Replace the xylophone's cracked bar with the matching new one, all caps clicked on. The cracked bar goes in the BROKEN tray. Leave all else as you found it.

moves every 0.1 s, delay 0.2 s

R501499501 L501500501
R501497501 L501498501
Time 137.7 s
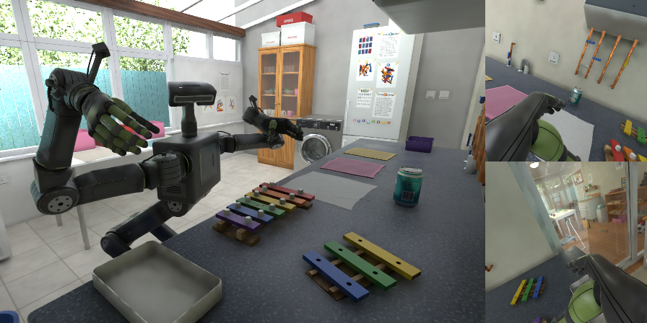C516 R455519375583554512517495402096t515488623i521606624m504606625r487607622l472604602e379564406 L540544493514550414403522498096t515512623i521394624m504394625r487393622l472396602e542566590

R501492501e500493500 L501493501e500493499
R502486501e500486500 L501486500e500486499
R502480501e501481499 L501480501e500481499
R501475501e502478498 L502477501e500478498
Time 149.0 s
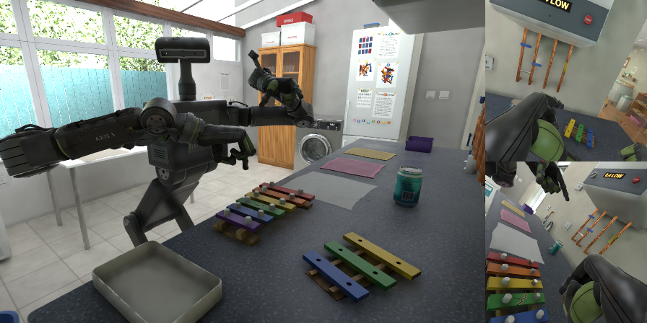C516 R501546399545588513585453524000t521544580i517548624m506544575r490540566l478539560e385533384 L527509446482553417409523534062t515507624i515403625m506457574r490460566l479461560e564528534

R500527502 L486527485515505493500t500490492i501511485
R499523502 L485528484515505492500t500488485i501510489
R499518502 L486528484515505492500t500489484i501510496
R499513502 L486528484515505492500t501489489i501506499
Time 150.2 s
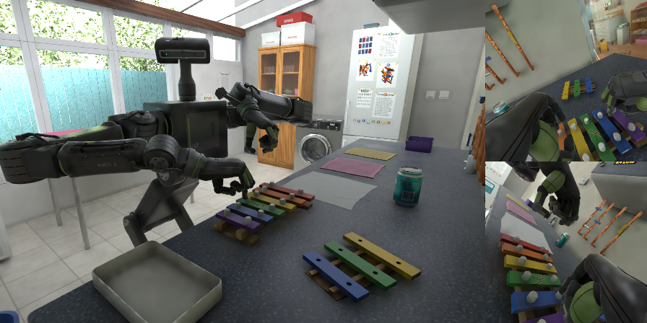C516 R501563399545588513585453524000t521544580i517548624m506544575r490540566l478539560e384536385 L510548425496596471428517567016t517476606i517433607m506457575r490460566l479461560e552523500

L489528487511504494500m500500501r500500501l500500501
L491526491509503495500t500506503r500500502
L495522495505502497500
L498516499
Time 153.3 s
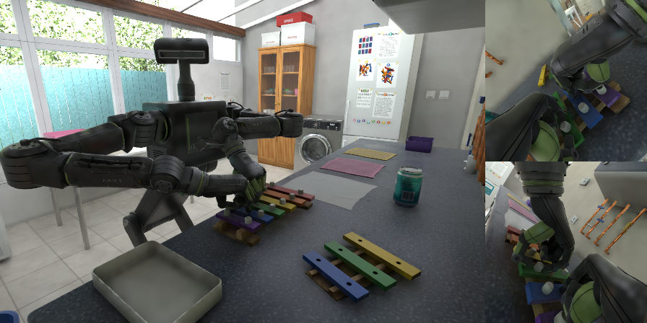C516 R503573401548587514583450524000t521544580i517550625m506544575r490540566l478539560e386538384 L503576418505600493434508575014t517474606i517433607m507457574r490460566l479461560e544532489

Ri501494498 L502501499
L503501498e499497499
hold
Ri501493497 L503501499t501500500
Ri501496498
Ri501495498
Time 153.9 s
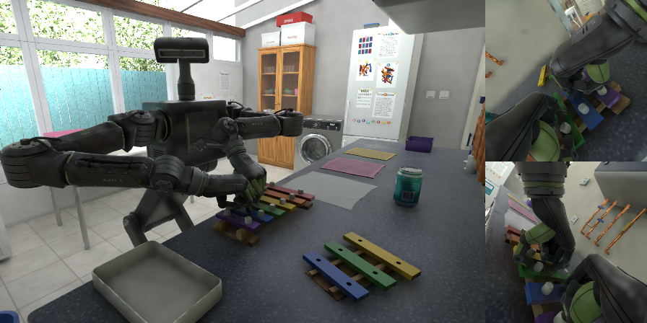C516 R503573401548587514583450524000t521544580i517549625m506544575r490540566l478539560e386538384 L504576418505600493434508575013t517473606i517433607m507457574r490460566l479461560e544532489

Ri502490496 Lt500495500i500504500
Ri502489496 L503501500
Ri502488495 Li500504500
Ri501491497 Li500504500
Ri502490496 L502501499i500504501
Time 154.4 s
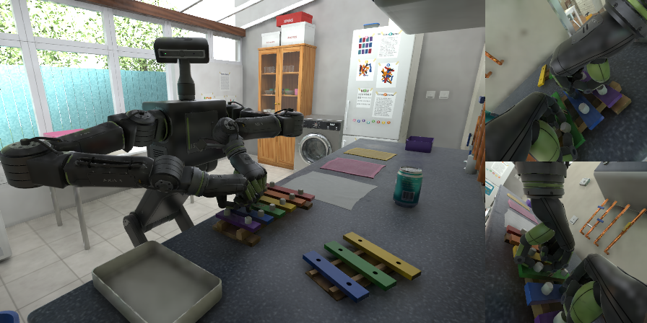C516 R503573401548587514583450524000t521544580i517549625m506544575r490540566l478539560e386538384 L504576418505600493434508575007t517469606i518437607m507457574r490460566l479461560e544532489

Ri502488494 Lt500499501i500504501
Ri503487494 Li501505500
Ri503485493 Lt501499499i501503498
Ri503487494 Lt502492496i502508495m500500498r500500498l500500498
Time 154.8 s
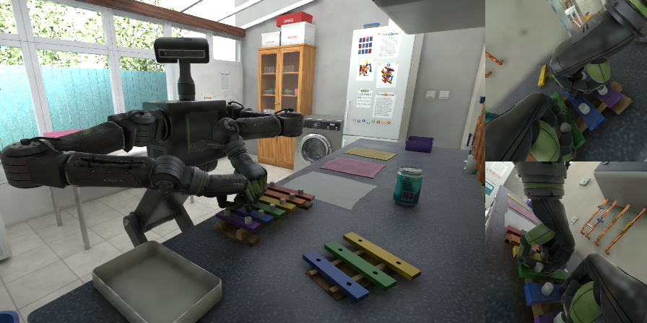C516 R503573401548587514583450524000t521544580i517548624m506544575r490540566l478539560e386538384 L504576418505600493434508575004t517468606i518441609m507457574r490460566l479461560e544532489

Ri503486494 Lt502486493i503513491m500500497r500500497
Lt502485492i503515491m500500497r500500497l501500497
Ri503486494 Lt502484492i501516490m500500497r500500497
Ri502488494 Lm500500497r500500497l501499497
Lm500500497r500500497
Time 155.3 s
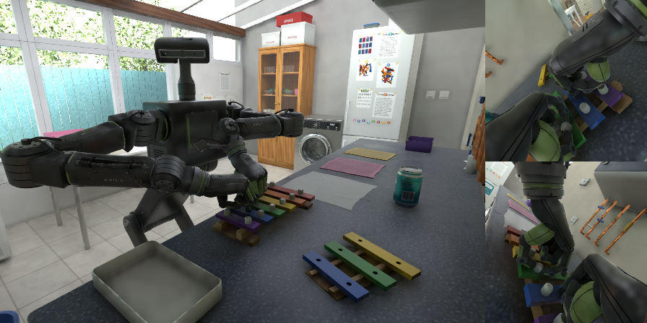C516 R503573401548587514583450524000t521544580i517547624m506544575r490540566l478539560e386538384 L504577418505600493434508575002t517466605i521441608m507457571r490460563l479461557e544532489

Lm500500497r500500497l500500498
Ri500486493 Lm500500497r500500497l500500498
Ri499488494
Ri500486494 L502500500m500500497r500499498l500499498
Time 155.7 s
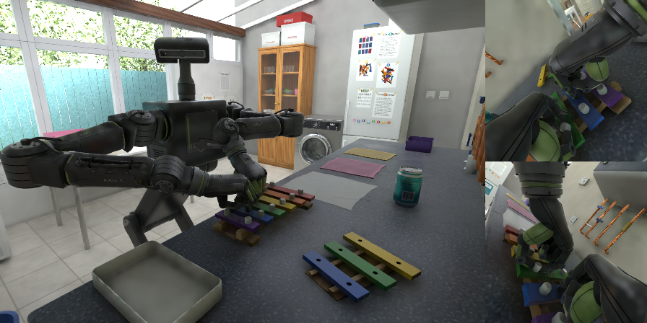C516 R503573401548586514583450523000t521544580i521546624m506544575r490540566l478539560e386538384 L504577418505600494434508575002t517466606i518441608m507457567r490460560l479460554e544532489

hold
Ri503488494 L502499500
Ri502489494 Lm500499499r499499499l500499499
L502497500
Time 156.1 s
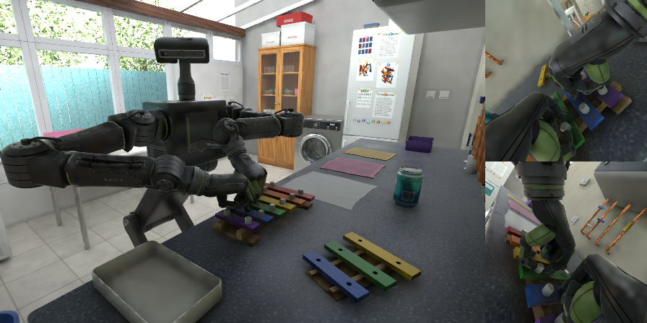C516 R503573402548587514583450524000t521543580i518545623m506544575r490540566l478539560e386538384 L504577418505600494434508575002t518466606i518441608m507457564r491459558l479459552e544532489

Ri502490495 L502496500
Ri502488495 L501494500m500499499r500499499
L501491500499500500500
Ri502489495 L501490499
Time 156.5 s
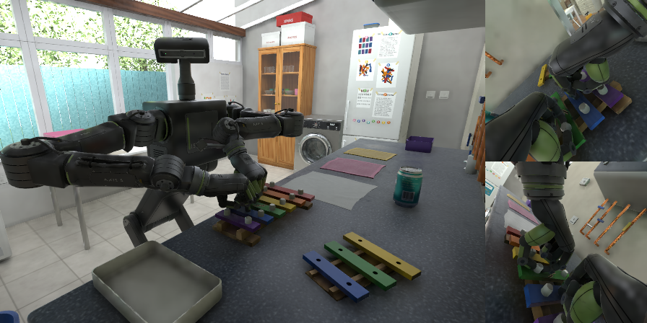C516 R503573401548587514583450524000t521544580i518546624m506544575r490540566l478539560e386538384 L504576418505600494434508575003t518466606i518441608m507456563r490459557l478458551e544531489

Ri502490495 L501490500
L501494500
Ri501491496 L501495499
Ri501491496 L502495499
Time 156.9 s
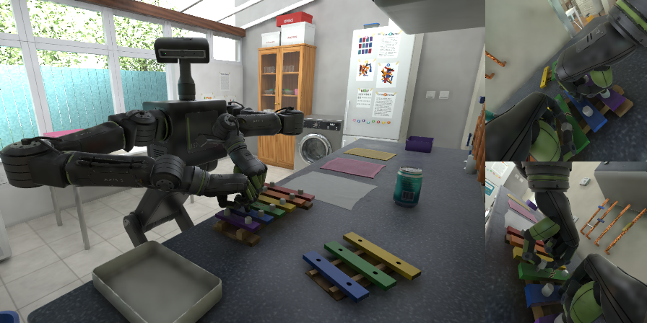C516 R503573401548587514583450524000t521544580i518546624m506544575r490540566l478539560e386538384 L504573418505600493434509575003t518466606i518441608m507455563r490458556l478458551e544530489

L502495500
hold
hold
hold
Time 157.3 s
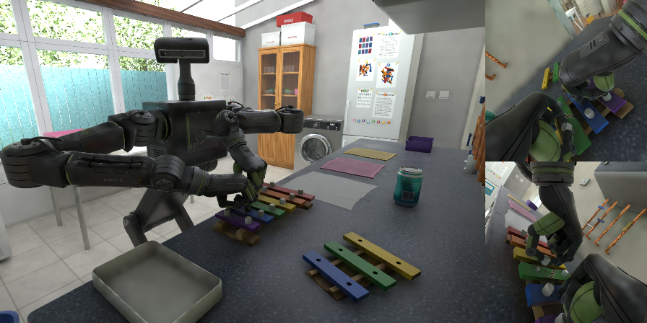C516 R503573402548587514583450524000t521544580i517546624m506544575r490540566l478539560e386538384 L504570418505600493434509575003t518466606i518441608m507455563r490458556l478458551e544529489

hold
L502497499t500486492i503515490r500499499
L502493499t500488493i503513492
Lt499490494i502511493
L501498500t500491495i500510494
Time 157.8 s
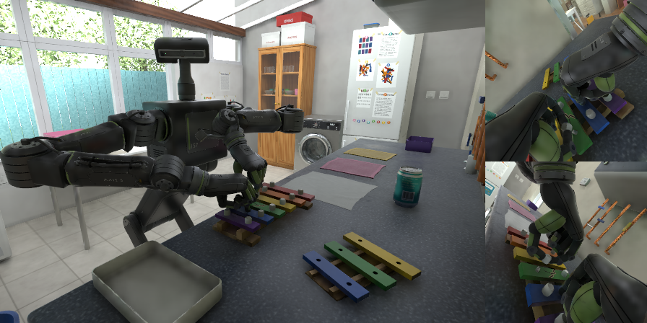C516 R503573402548587514583450524000t521544580i517546624m506544575r490540566l478539560e386538384 L504569418505600493434509575003t518466606i520441609m507455563r490457556l478458551e544528489

Ri502490495 Lt500492496i499509495
Lt501493496
L504500498t501494497i501508496
Ri502488495 L511501494
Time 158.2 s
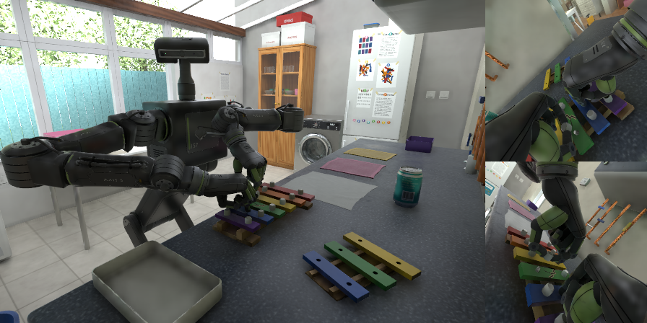C516 R503573402548587514583450524000t521544580i517546624m506544575r490540566l478539560e386538384 L504568418505600493434509575003t517466606i519441609m507455563r490457556l478458551e544528489

L521501490t500494497
Ri503487494 L532502486i501507496e507499508
Ri501489495e502505499 L540501482t500495497e510498510
L545501480
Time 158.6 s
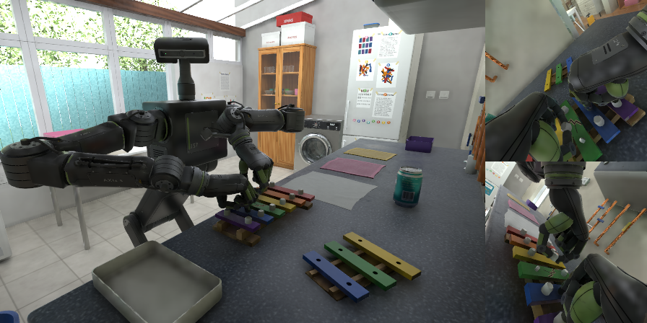C516 R503573402548587514583450524000t521544580i517546624m506544575r490540566l478539560e386537384 L514569413505600493434509575003t518466606i518441608m507455563r490457556l478458551e546528491

Ri502491496 L545502479
Ri502491496 L546501478
Ri501491496 L547503478500500501500
L544508480e499504499
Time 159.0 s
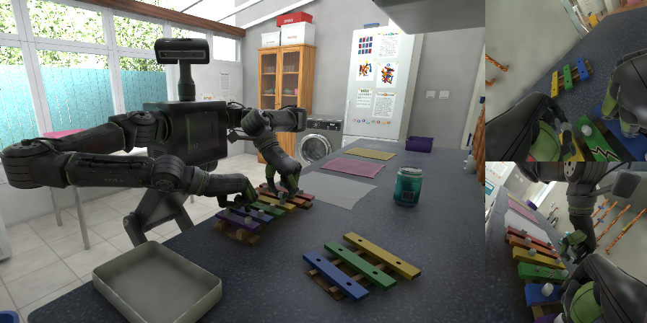C516 R503573401548587514583450524000t521544580i520546624m506544575r490540566l478539560e386538384 L531569405505600494434508575003t518466606i518441608m507455563r490457556l478458551e548529494

Ri499492496 L539514482499500500500e498506498
L528523487
L516530492
L507530496
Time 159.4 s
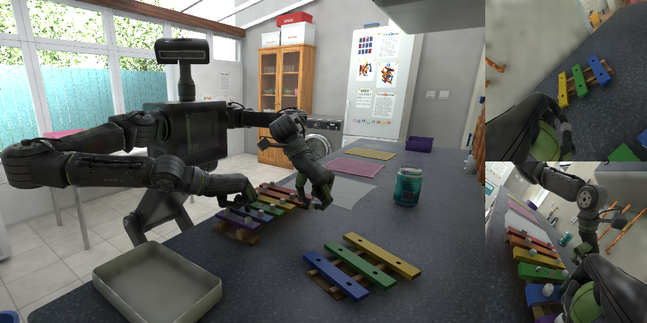C516 R503573402548587514583450524000t521544580i517546624m506544575r490540566l478539560e386538384 L547575398504600494434508575003t518466606i518441608m507455563r490457556l478458551e548532493

Ri501491496 L503525499
L501517500
Ri502490495 L501510500
L501507500
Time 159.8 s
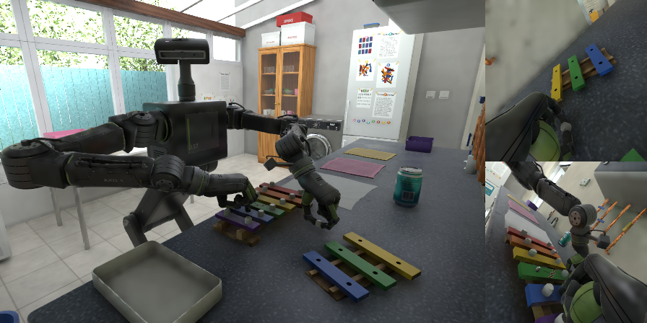C516 R503573402548587514583450524000t521544580i517546624m506544575r490540566l478539560e386538384 L548585397505600493434508575003t518466606i518441608m507455563r490457556l478458551e547538493

Ri502489495 L501505500
Ri502490496
Ri501490495
Ri501486493
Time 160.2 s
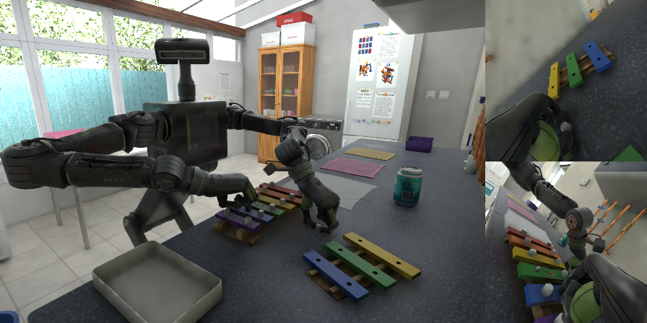C516 R503573401548587514583450524000t521544580i519547624m506544575r490540566l478539560e386538384 L548587397505600493434508575003t517466606i518441608m507455563r490457556l478458551e547539493

Ri502487494
Ri503487494 Lt500496498i501505497
Ri503486494 Lt500499499i500502499
Ri503487494 Lt500501500i500499500
Ri502489495 Lt500504500i500497500
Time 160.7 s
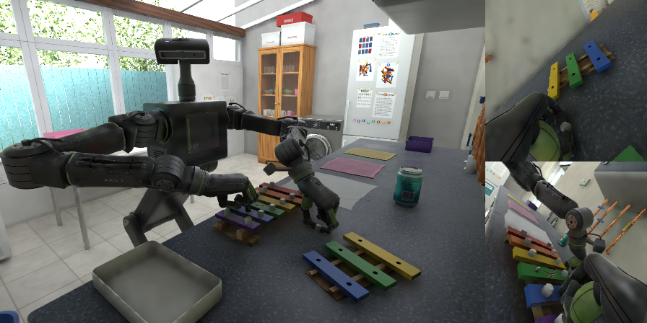C516 R503573402548587514583450524000t521544580i517546624m506544575r490540566l478539560e386538384 L548587397505600493434508575003t518466605i518441608m507455563r490457556l478458551e547539493

Lt500506500i500495500
Ri502490495 Lt500509503i499491500m500501505r500501504l500501501
Lt500509503i499492500m500502507l501502505
Ri501490495 L501501500t499508502i499496500m500501508r500502507l500501504
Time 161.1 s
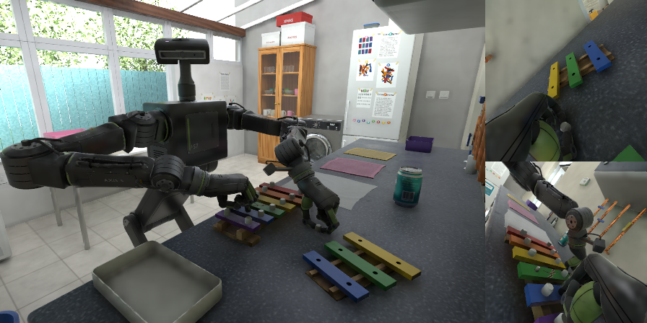C516 R503573401548587514583450524000t521544580i519546624m506544575r490540566l478539560e386538384 L548587397505600493434508575009t517470605i518437608m507455563r490457556l478458551e547539493

Ri502488494 Lt499507501i499500500m500500506r500501504l500501503
Ri503487494 Li500502500m500500504l500500502
L501501500m500500503r500500502
L501498500r500501503l500500502
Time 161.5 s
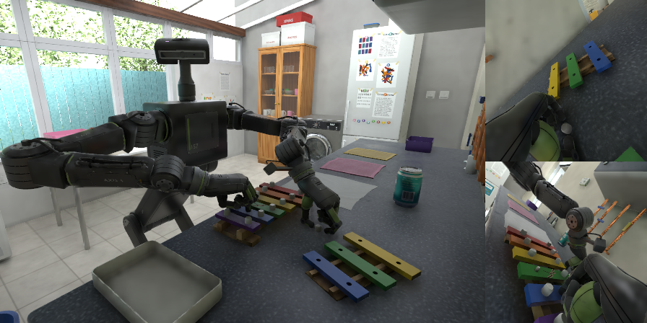C516 R503573401548587514583450524000t521544580i517546624m506544575r490540566l478539560e386538384 L548587396505600493434508575017t517476606i517431608m507456572r490459562l478460556e547539493

Ri504486494 L501493500r500500502
L501486500t500499501r500500502l500500502
Ri503489495 L501480500t501495500e501487499
Ri503489494 L500473500e501484500
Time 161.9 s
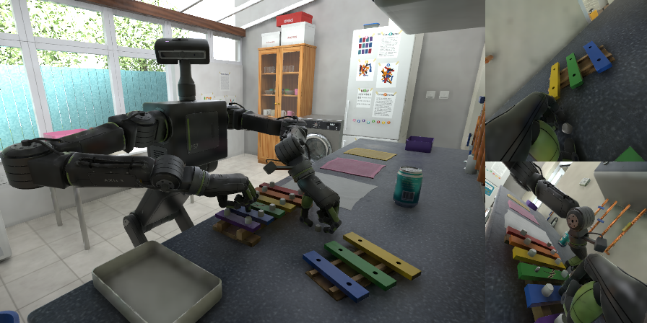C516 R503573401548587514583450524000t521544580i518546624m506544575r490540566l478539560e386538384 L548585397505600493434508575020t516479607i517432608m507456574r490460565l478460558e547537493

Ri502490495 L497467501e501480500
Ri502491496 L483468505l501501501
Ri503488495 L468472509
L458483512
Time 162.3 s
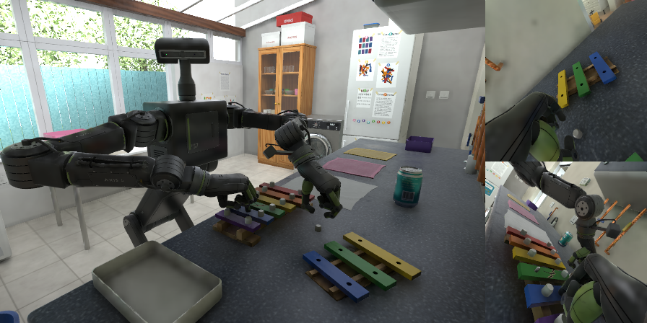C516 R503573401548587514583450524000t521544580i518546624m506544575r490540566l478539560e386538384 L547573397505600493434508575015t517474607i517433608m507456574r490460566l478460559e548530493

Ri501490495 L455494513
L460502512
L467505509e494498493
L478508506
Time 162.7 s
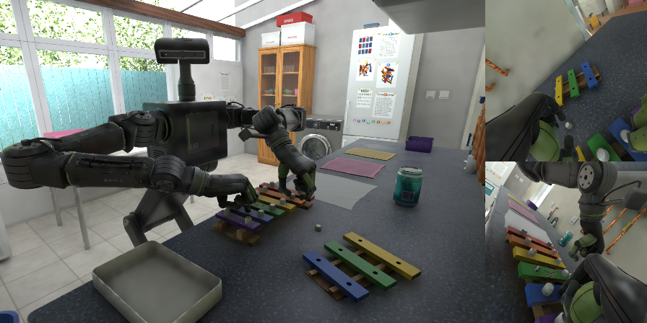C516 R503573401548587514583450524000t521543580i518546624m506544575r490540566l478539560e386538384 L528567402505600493434509575014t517474607i517433608m507456574r490460566l479461560e546528492

L488510503
L496508501
Ri501492496
hold
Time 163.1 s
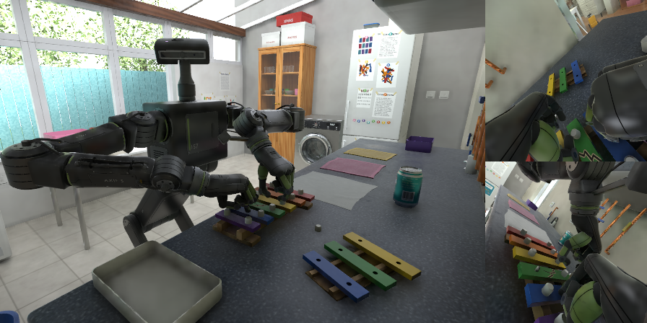C516 R503573401548587514583450524000t521543581i518545623m506544575r490540566l478539560e386538384 L520570405505600493434508575014t517474607i517433608m507456574r490460566l479461560e545529490

Ri501493497
Ri501491496 L502501500
Ri501492496 L502507501
L502514501
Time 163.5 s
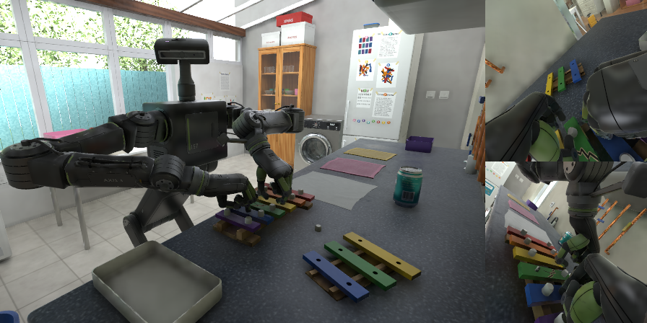C516 R503573401548587514583450524000t521544580i517547624m506544575r490540566l478539560e386538384 L519570405505600493434508575014t517474607i517433608m507456574r490460566l479461560e545529490

L502515500
Ri499494497 L502513500
Ri499495498
hold
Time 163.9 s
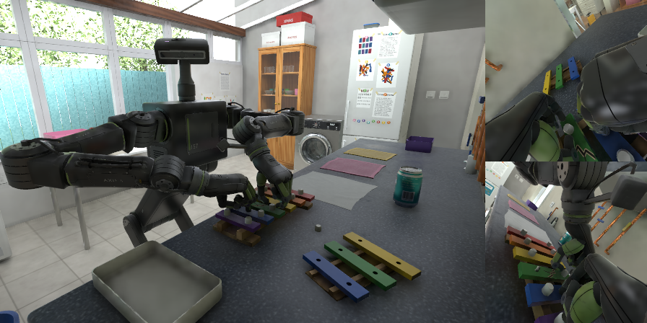C516 R503573401548587514583450524000t521544580i517548624m506544575r490540566l478539560e386538384 L519575405505600493434508575014t517474607i517433608m507456574r490460566l479461560e545532490

Ri502489495 L502501499
Ri500491496
Ri501490496 Lt500495500i500505500
Ri501490496 L502502499
L502503499i501505500
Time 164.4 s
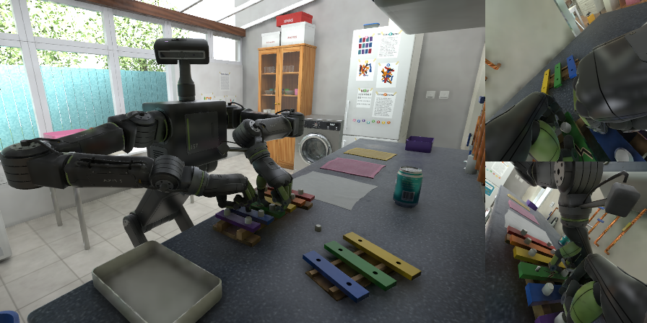C516 R503573401548587514583450524000t521544580i517548624m506544575r490540566l478539560e386538384 L519576405505600493434508575014t517474606i517433608m507456574r490460566l479461560e545532490

Ri502488495 Li501505500
Ri503488494 Li501505500
Ri503487494 Lt500498501i500503500
Ri503487494 Lt500497500i499500499
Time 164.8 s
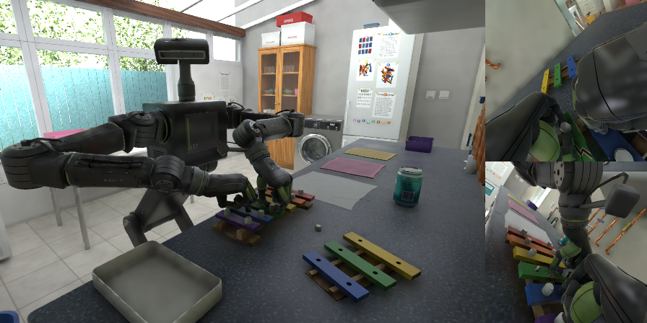C516 R503573401548587514583450524000t521544580i518547624m506544575r490540566l478539560e386538384 L519577405505600493434508575006t517469606i518439608m507456574r490460566l479461560e545532490

Ri502489495 Lt500500501i500501499
Ri503488495 Lt501496498i502508496m500500499r500500499l500500499
Lt502490495i503514493m500500497r500500497l500500497
L502501500t502485492i503517490l501500497
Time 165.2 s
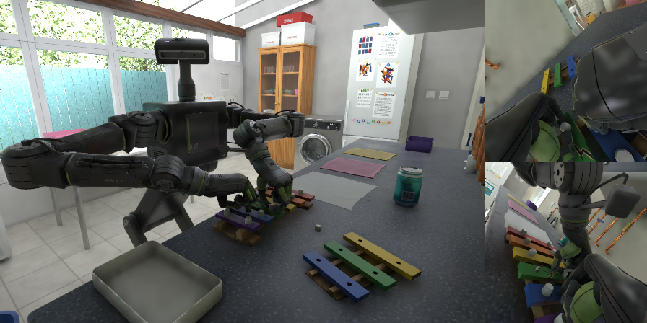C516 R503573401548587514583450524000t521544580i517546624m506544575r490540566l478539560e386538384 L520577405505600493434508575003t517467606i519441608m507456573r490460565l479461559e545532490

L501500500m500500497r500500497
Lt501484492i501517490m500500497r500500497l501499497
Ri502489495 L501498499i502517490m500500497
L501497499m500500497r500500497l500500498
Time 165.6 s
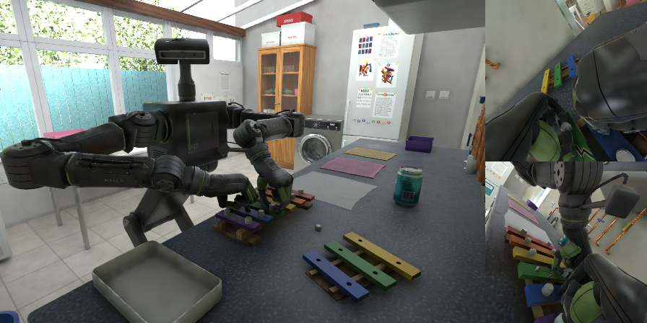C516 R503573401548587514583450524000t521544580i517546624m506544575r490540566l478539560e386538384 L520577405505600493434508575003t518467606i520441608m507456570r491460562l479461556e545532490

Ri502490495 L501495500t502484491m500500497r500500497l500500498
Ri501490495 L501493500500500500500
Ri500490495 L501491500i504517488m500500497r499499498l500499498
Ri500489495 L501489500
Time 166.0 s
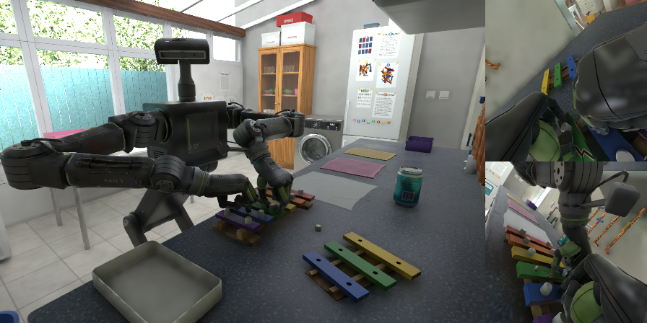C516 R503573401548587514583450524000t521544580i519547624m506544575r490540566l478539560e386538384 L520576405504600494434508575003t518467607i518442609m507456566r491460559l479460553e545532490

L501491500
Ri503488495 L501495500t501483490i504516489m500499498r500499499l500499499
Ri503487494 L501495500
Ri503488495 L502495500
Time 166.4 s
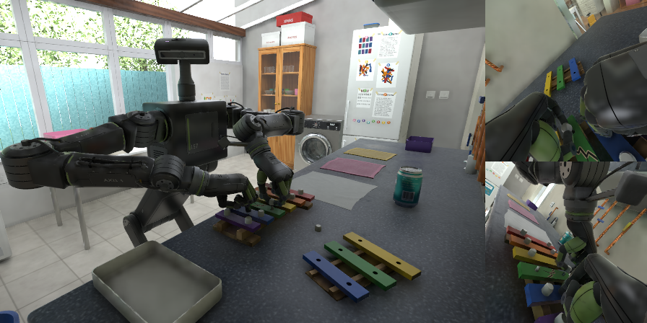C516 R503573401548587514583450524000t521544580i517547624m506544575r490540566l478539560e386538384 L520572405505600493434508575003t518467607i518442609m507456563r490459557l479459552e545530490

Ri502489495 Lr500499499l500499499
hold
Ri502490495
hold
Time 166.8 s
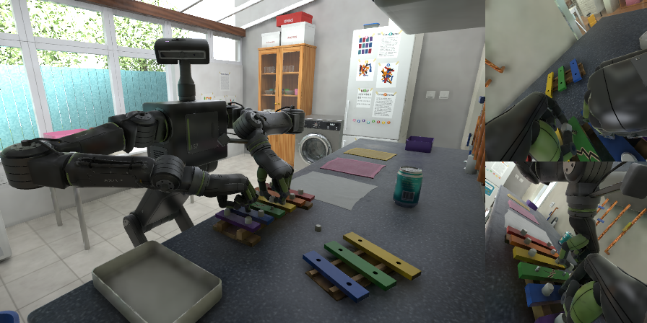C516 R503573401548587514583450524000t521544580i519547624m506544575r490540566l478539560e386538384 L520571405505600493434508575003t518467607i518442609m507455563r490458556l478458551e545529490

hold
Ri501489495 L501500500
L500500500
hold
Ri502488494
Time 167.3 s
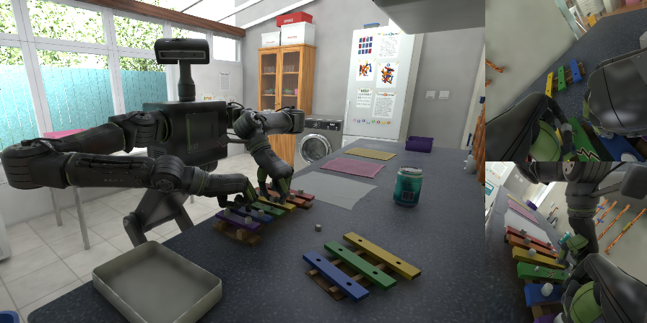C516 R503573401548587514583450524000t521544580i518547624m506544575r490540566l478539560e386538384 L520571405505600493434508575003t518467607i518442609m507455563r490458556l478458551e545529490

hold
hold
Ri502489495
Ri502490495 L501498500t500486492i503514491r500499499
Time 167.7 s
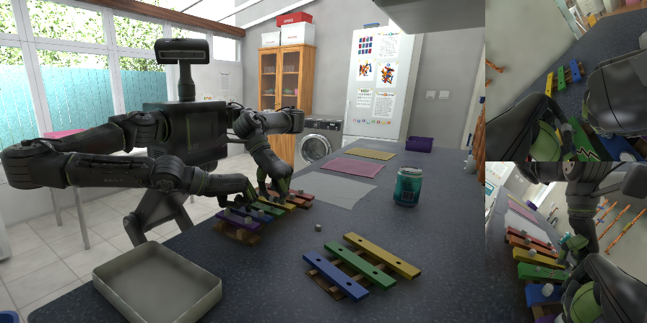C516 R503573402548587514583450524000t521544580i517547624m506544575r490540566l478539560e386538384 L520571405505600493434508575003t518467607i518442609m507455563r490458556l478458551e545529490

L501495500t500488493i503512492
L502494500t499490494i502511493
Ri501491496 Lt499491495i500510494
Lt500492495i498509494
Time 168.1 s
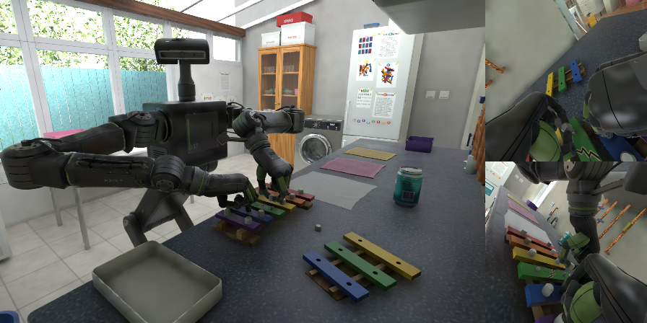C516 R503573401548587514583450524000t521544580i517547624m506544575r490540566l478539560e386538384 L519569405505600493434508575003t517467607i521442609m507455563r490457555l478458551e545529490

Ri503488495 L501500499t501493496i502509495
Ri501491496 Li502508495
R500514500i501490496 L502495501t501494497i502508496
R500509500i502489495 L505487504t500494497e503490504
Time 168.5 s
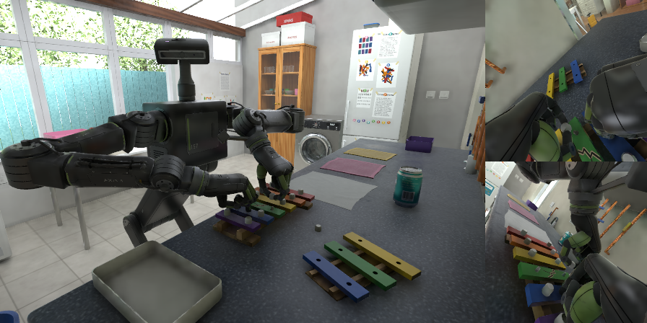C516 R503573401548587514583450524000t521544580i517547624m506544575r490540566l478539560e386538384 L519569405505600493434508575003t517467606i519441609m507455563r490457555l478458551e545528490

R500502500 L512483512e510488513
R500495500i503488494 L520485524e518492524
R500485501 L525490533e523497533
R500473503i501496498 L526492536i501507496e522498535
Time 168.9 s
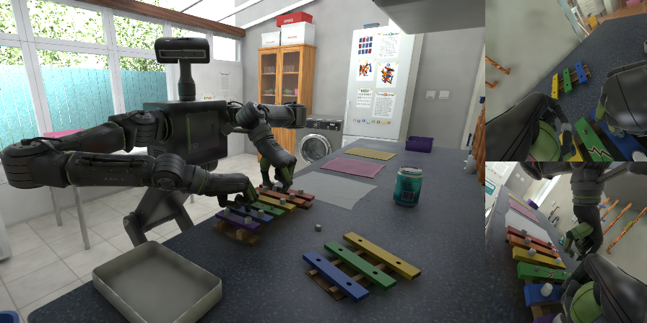C516 R503572401546588514584452524000t521544580i519540621m506544575r490540566l478539560e386538384 L524563410505600494434508575003t517467606i519441609m507455563r490457555l478458551e549525496

R499467503i498508504 L524495534
R499467502i498511506 L520496528t500495497
R500473501i498510505 L516498522
R500479501 L512499516
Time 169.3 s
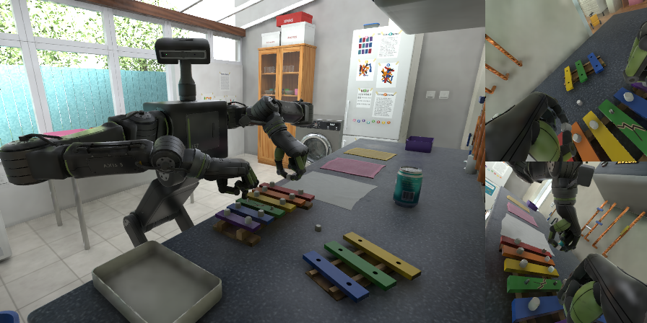C516 R503560401545588514585453524000t521544580i518543622m506544575r490540566l478539560e386535384 L535561424505600493434508575003t517467606i519441609m507455563r490457555l478458551e558525510

R500486501 L508499511
R500493501
R500498501
hold
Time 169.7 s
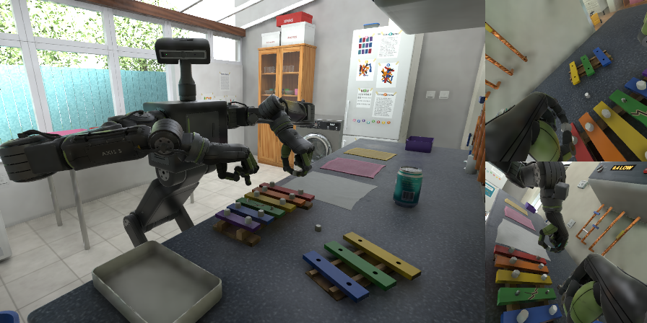C516 R503554401545588514585453524000t521544580i517547624m506544575r490540566l478539560e387534384 L539561428505600493434508575003t517467606i519441609m507455563r490457555l478458551e560525516

hold
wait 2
L499498503
hold
hold
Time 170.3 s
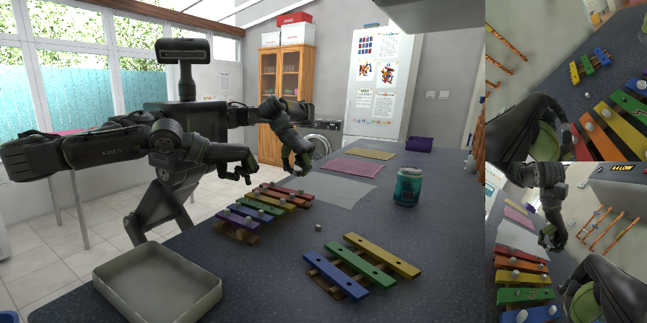C516 R503554401545588514585453524000t521544580i517547624m506544575r490540566l478539560e387534384 L539561428505600494434508575003t517467606i519441609m507455563r490457555l478458551e560525515

hold
Rt500501502i499504501
Rt499499518i498518504
Rt496481538i497539504
Rt495458540i498550499
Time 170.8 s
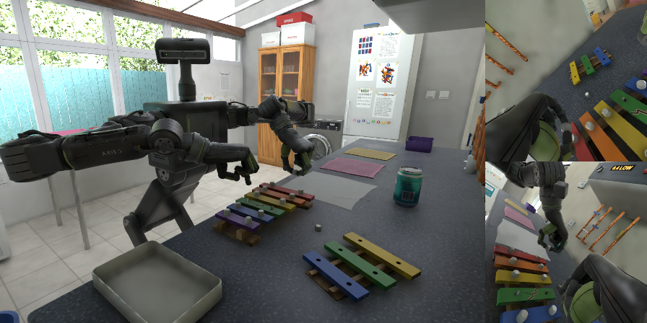C516 R503554401545588514585453524000t521544585i517551625m506544575r490540566l478539560e387534384 L538560429505600494434508575003t517467606i519441609m507455563r490457555l478458551e560525516

Rt496448524i500542496l501500500
hold
Rt499482499
Rt499493498
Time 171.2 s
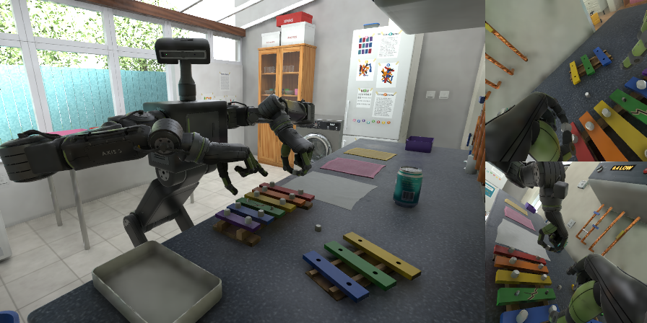C516 R503554401545588514585453524063t516494625i515601625m506544575r490540566l478539560e387534384 L538560429505600494434508575003t517467606i519441609m507455563r490457555l478458551e560525516

hold
hold
R501500504497498500500t500513501i500488501
R503502506493496501500t500517501
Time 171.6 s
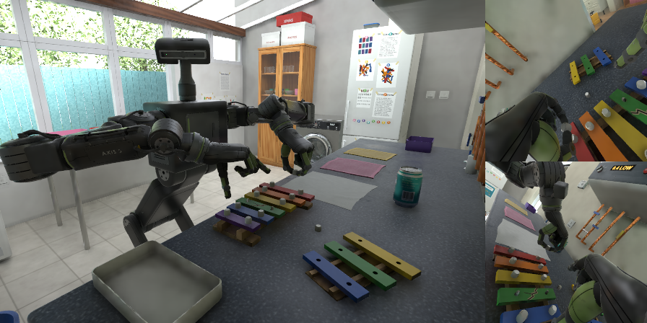C516 R503554401545588514585453524071t515488623i515604624m506544575r490540566l479539560e387534384 L538560429505600494434508575003t517467606i519441609m507455563r490457555l478458551e560525516

R505504508490493502500t500515501i500488500
R506505509488491502500t500512500i500490500
R506506510487491503500t500514500i500488500
R505507510486491503500t500513500i500488500
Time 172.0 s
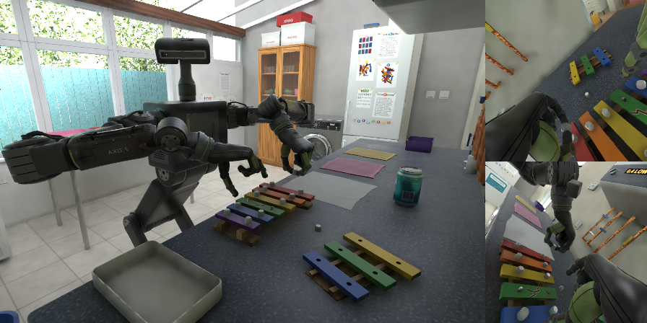C516 R505556403542590506583459538045t515506624i515588625m506544575r490540566l479539560e391535382 L538560429505600494434508575003t517467606i519441609m507455563r490457555l478458551e560525516

R505507511485490503500t500511500i500489500
R506507511485489503500t500502500i500496500m500500499
R506507511486490503500t501518496i501480496m500500497r500500498l500501498
R506507510486491503500t500502500i499496500m500500499r501500500l500501500e519498496
